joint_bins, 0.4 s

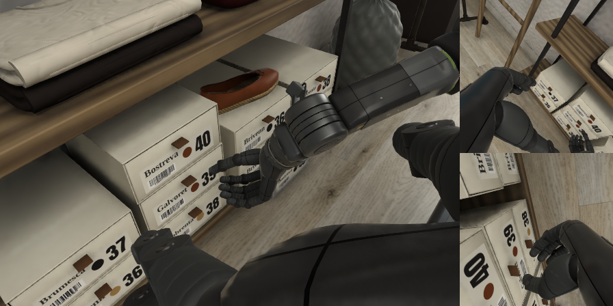R joints 34 -1 -17 65 155 53 33, 631 -192 201, 93 -19 -32, -35 -14 -93, 28, tips 15 25 124, 21 68 126, 4 69 125, -12 69 122, -28 71 109. L joints 43 15 4 115 44 -89 56, 590 163 547, 9 -81 -58, -94 -27 23, 96, tips 15 12 123, 21 -106 124, 4 -106 125, -13 -107 122, -28 -104 102. Torso joints 74. Camera 613 249 654, 0 -74 -67, -100 5 -6

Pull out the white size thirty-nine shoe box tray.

131 128 126 121 128 122 136 74 128 128 128 128 128 128 128 128 128 128 128 128 128 128 128 128 128 128 128 128 128 128 255 128 128 128 128 128 128 128 128 128 128 128 128 128 128 128 128
